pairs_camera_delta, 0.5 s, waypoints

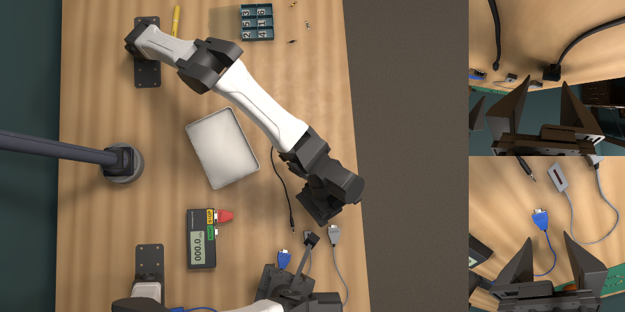R 120 263 874, 5 14 99, 95 29 -9, 60. L 214 106 933, 36 61 71, 83 -55 5, 60. Camera 965, 0 -14 -99

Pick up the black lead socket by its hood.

R: position x=+0 y=+0 z=+0 | L: position x=+3 y=+1 z=+11 rotation rx=+0.0 ry=-0.4 rz=+0.1 grip=-4
